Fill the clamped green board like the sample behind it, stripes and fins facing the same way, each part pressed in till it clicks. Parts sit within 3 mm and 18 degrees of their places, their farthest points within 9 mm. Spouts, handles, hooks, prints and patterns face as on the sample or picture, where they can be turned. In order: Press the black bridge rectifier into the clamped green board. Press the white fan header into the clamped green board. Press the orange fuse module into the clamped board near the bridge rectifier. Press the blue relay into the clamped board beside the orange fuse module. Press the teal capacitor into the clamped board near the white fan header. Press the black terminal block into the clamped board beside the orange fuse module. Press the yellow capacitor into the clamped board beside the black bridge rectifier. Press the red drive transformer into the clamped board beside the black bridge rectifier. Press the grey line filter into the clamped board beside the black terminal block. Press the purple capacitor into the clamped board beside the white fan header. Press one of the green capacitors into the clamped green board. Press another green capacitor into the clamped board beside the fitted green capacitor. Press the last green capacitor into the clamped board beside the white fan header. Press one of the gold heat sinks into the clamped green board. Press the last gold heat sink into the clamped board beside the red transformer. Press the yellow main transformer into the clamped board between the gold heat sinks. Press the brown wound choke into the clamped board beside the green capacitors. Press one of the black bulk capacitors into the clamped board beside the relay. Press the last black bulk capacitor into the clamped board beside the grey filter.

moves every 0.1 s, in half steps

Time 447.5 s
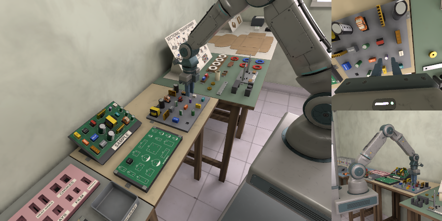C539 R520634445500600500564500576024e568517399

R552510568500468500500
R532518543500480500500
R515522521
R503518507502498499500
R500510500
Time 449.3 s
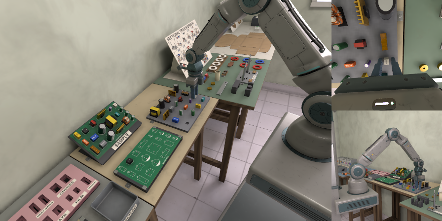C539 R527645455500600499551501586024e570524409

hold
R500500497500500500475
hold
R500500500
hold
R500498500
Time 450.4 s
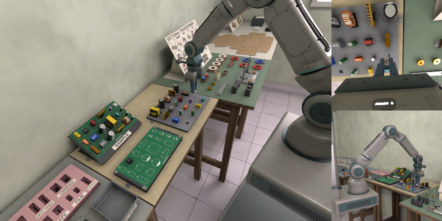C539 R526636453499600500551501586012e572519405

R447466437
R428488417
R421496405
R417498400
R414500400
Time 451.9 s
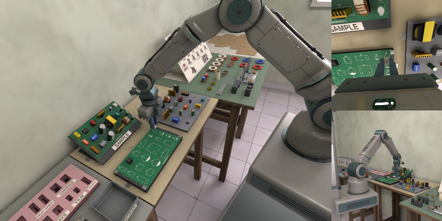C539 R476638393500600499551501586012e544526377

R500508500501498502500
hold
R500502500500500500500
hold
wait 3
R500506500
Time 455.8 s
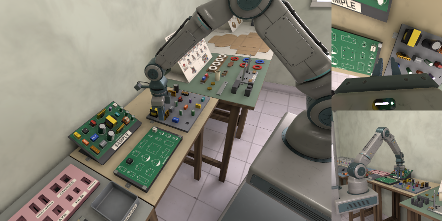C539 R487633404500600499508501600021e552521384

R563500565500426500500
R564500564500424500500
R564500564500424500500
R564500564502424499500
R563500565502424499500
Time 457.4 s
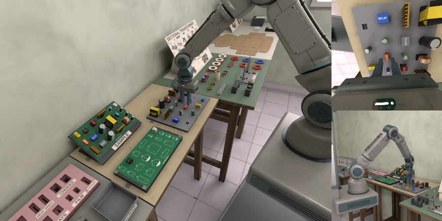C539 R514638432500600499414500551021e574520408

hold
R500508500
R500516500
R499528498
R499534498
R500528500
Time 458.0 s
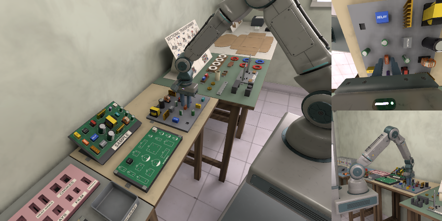C539 R513643432500600499414500551021e572523409

R500514500501500502500
hold
R502500499500500500478
hold
hold
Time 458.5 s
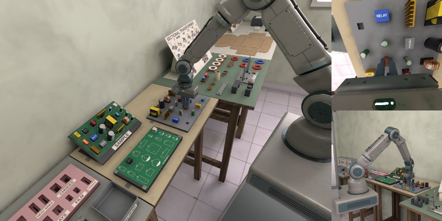C539 R514645432500600500414500551011e571523410

hold
R500498500
R500488500
R499474498
R495452491500504500500
R486438480500510500500
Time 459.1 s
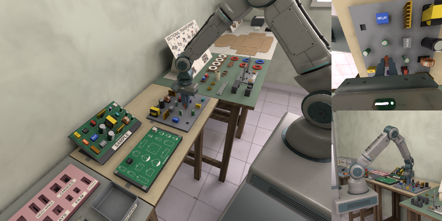C539 R513640431499600500415500552010e573521407

R472450456500522500500
R456472430500534500500
R442492408500544500500
R434498396500552500500
R431500389500554500500
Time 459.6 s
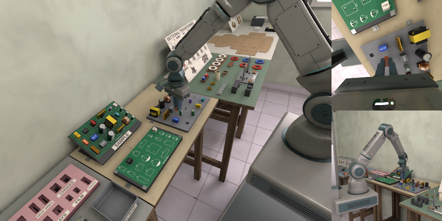C539 R501633412500600500436500577010e566516395

R430500387500556500500
R431500389500556500500
R429500390500556500500
R429500390498556501500
R430500387498556501500
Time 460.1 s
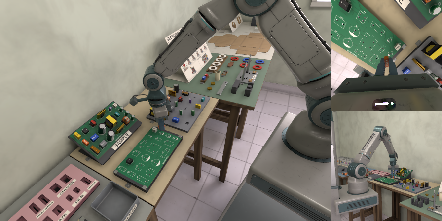C539 R485633385500600500476500597010e551519377

R431500389501556502500
R431500389500556500500
R431500389498554501500
R433500395498554501500
R442500406500548500500
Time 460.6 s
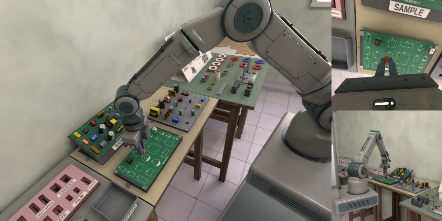C539 R467633356500600499526501596010e539527359

R452500421500538500500
R467504450500526503500
R483508473500514503500
R494518492
R499526498500502500500
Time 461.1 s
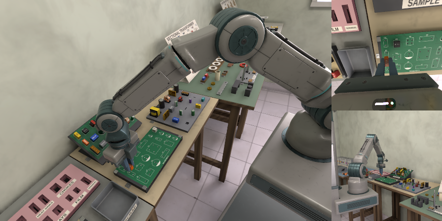C539 R457635341500600500550501586010e534533350

R501524502
R501516502
R501508502
R500504500
hold
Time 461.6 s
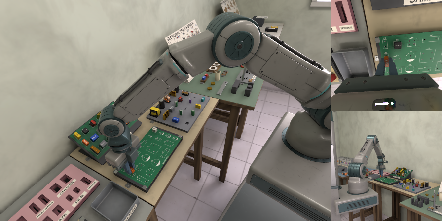C539 R458639341500600500551501586010e533535350

hold
hold
R500506500
R500510500
R500514500
R500512500
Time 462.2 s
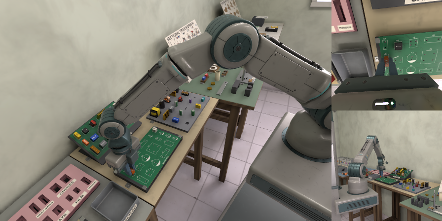C539 R457641341500600500551501586010e532536350

R500514500
R500516500
R500520500
R500526500
R500532500
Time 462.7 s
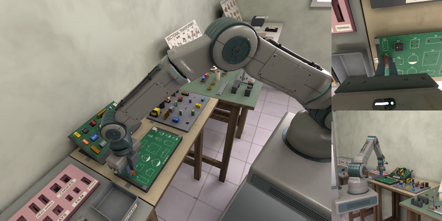C539 R457643341499600500551501586010e531537350

R500536500
hold
hold
R500520500
R500508500
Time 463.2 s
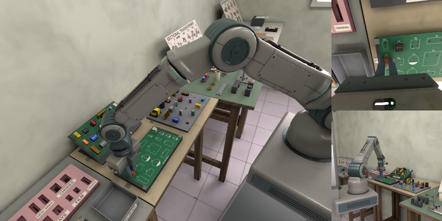C539 R457644341500600500551501586010e531538350

R500502500
R500496500
hold
hold
R500496500500500500510
R500496500500500500506
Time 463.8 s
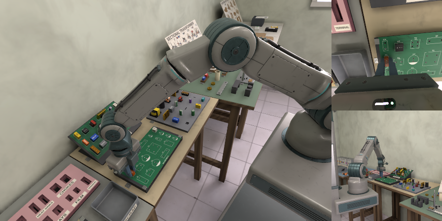C539 R457644341500600500551500586016e531537350

hold
hold
R503494500
R503482500
R500466500
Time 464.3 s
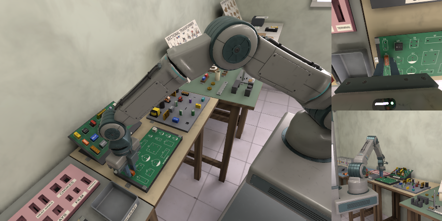C539 R457642341500600500551500586016e532536350

R500452500
R503454503
R508474509
R516492526
R530498550
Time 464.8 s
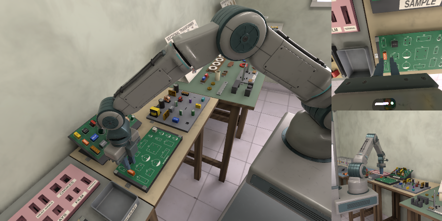C539 R459633343500600500551500586016e536531352

R549500576500500500513
R562500596
R569500608
R570500613
R572500614
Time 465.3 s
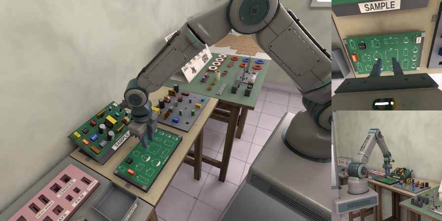C539 R473633365499600500551501586029e545521364

R573500613
R573500613
R572500612
R567500605
R561502595499502498500
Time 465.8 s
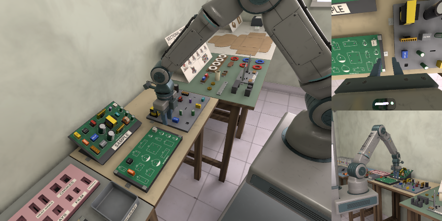C539 R493633398499600500551501586029e556515378

R548510572
R529520546
R515524521
R503520507
R500512503
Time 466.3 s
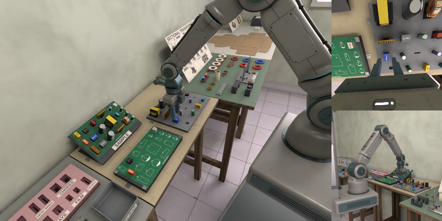C539 R500638409500600499551501586029e557517384

hold
R500502500
hold
hold
hold
R502506499
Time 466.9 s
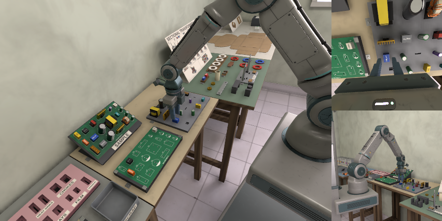C539 R500639409500600499551501586029e557517384

R502516499
R499530498
R499536498501500502500
R500528500
R500512500
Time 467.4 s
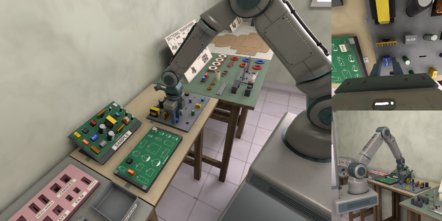C539 R500645409499600500551501586029e554520385

hold
R500502500500500500470
hold
hold
hold
R500498500
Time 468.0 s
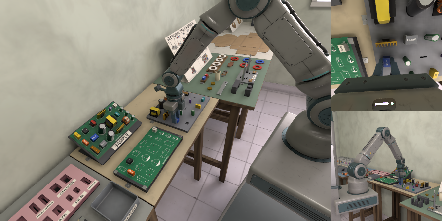C539 R500646409499600500551501586018e553520386

R500488500
R500474500500502500500
R497454493500506500500
R491442482500512500500
R477454462500528500500
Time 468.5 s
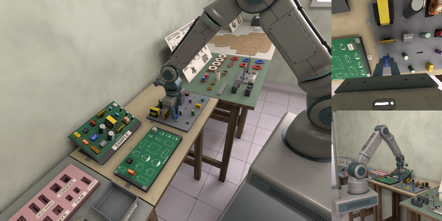C539 R499637407499600500555501583018e557516382

R465478441500544500500
R450494419500558500500
R445498406500568500500
R441500398500574500500
R440502397500576500500
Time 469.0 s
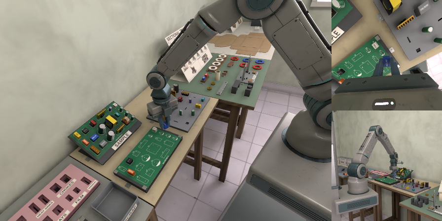C539 R487634386500600500590500543018e550517367

R438500398500576500500
R438500398498574501500
R441500398498574501500
R444500402500574500500
R448502413501566502500
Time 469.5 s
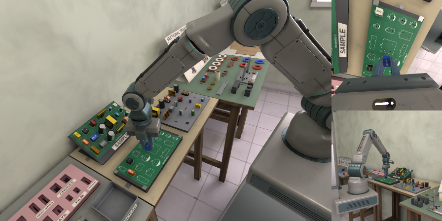C539 R471634359500600500597500477018e542524347

R458506429501554502500
R472514453498536501500
R484520474498520501500
R492520491
R497514497500502500500
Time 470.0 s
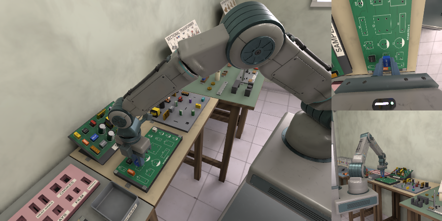C539 R464638348500600500586500450018e537531339

R500508500
R501504502
hold
hold
R500500500
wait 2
R500506500500502500500
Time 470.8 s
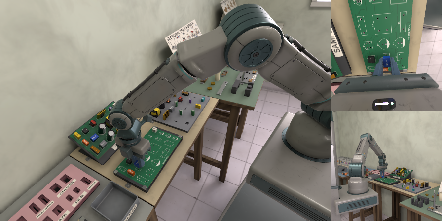C539 R464639348500600500586500450018e537531339

R498510501
R498512501
R500512500
R502514499
R500514500
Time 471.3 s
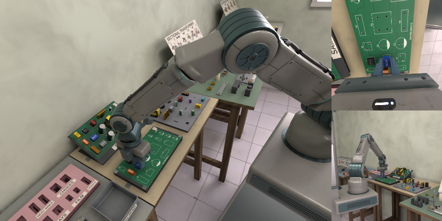C539 R464642348500600500586500449018e536533339

R500520500
R501526502
R501532502
R501538502
R500538500
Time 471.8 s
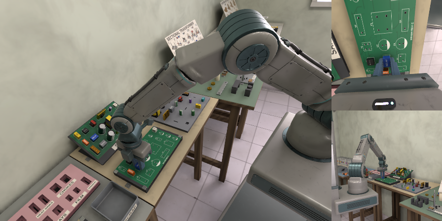C539 R464643348499600500586501449018e535534339

hold
hold
hold
R502520499
R502508499
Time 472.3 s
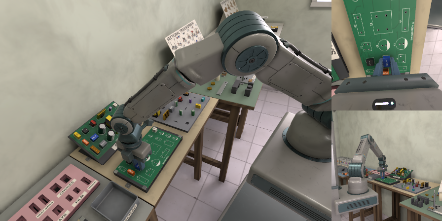C539 R464644348499600500586500449018e535534339

R502502499
R500496500
hold
hold
R500496500500500500510
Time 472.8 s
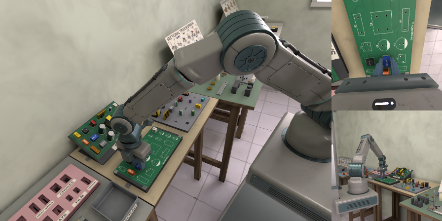C539 R464644348500600500586500449018e535534339

R500496500500500500506
hold
hold
R501498502
R503488500
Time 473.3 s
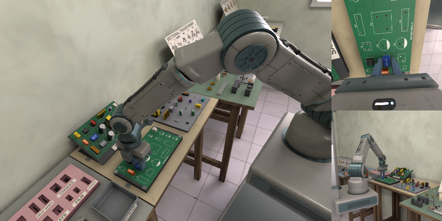C539 R464643348500600500586500449024e535533339

R503476500
R503460503500498500500
R508450509500496500500
R520464525500488500500
R534484545500480500507
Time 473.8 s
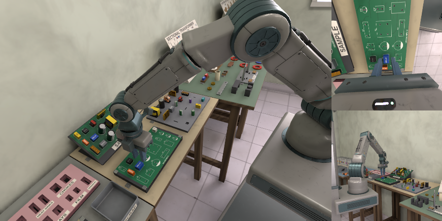C539 R467634351500600500589500454024e540527340

R550498568500470500500
R563500585500462500500
R572500596500456500500
R575500599502454499500
R575500599502454499500
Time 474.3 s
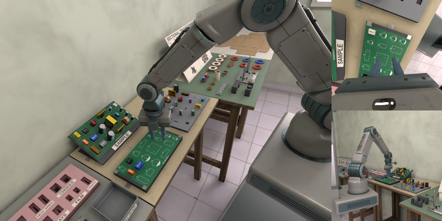C539 R482634372499600500599501486031e547518354

R576500601499454498500
R576500601499454498500
R576500601500454500500
R576498598502454499500
R576498598502454499500
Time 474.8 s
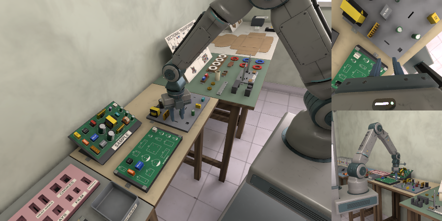C539 R502633398500600500596500527031e558512371

R575500599500454500500
R575500599500454500500
R578500599500454500500
R575500599500454500500
R575500599502456499500
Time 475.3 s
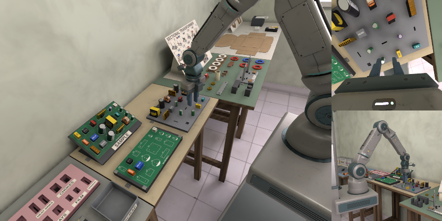C539 R523633427499600500574501567031e569510386

R572500596500456497500
R565502584499460498500
R554506570500468500500
R536514545500478500500
R519520526500488500500
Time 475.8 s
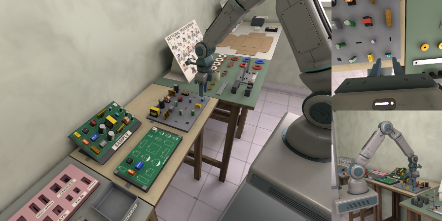C539 R537635445500600499552501585031e577512399

R506520511
R503516503502498499500
R502508499
R500504500
R500502500
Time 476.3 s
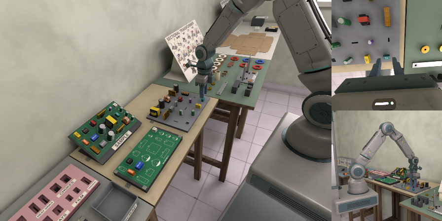C539 R538638446500600500551500586031e576514401

hold
hold
hold
R500506500
R500516500
R500530500
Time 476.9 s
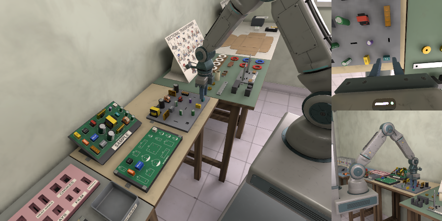C539 R538641446500600500551500586031e575515401

R500536500
R498528501
R500514500
hold
R500500500501502502468
